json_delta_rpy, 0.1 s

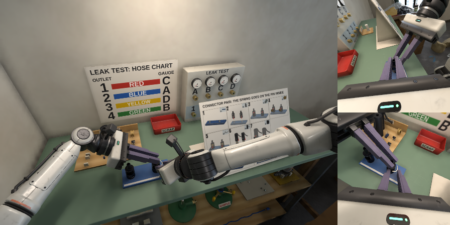R 532 -84 47, 61 28 -74, 41 -91 0, 24. L 549 -61 83, -6 -86 -51, -100 7 0, 12. Base. Camera 156 -20 557, 80 -19 -56, -23 -97 0

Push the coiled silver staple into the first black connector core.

{"right": {"position": {"x": -1.2, "y": -0.2, "z": -0.6}, "rotation": {"roll": 0.2, "pitch": -0.3, "yaw": -0.5}, "grip": 0.14}, "left": {"grip": 0.07}}
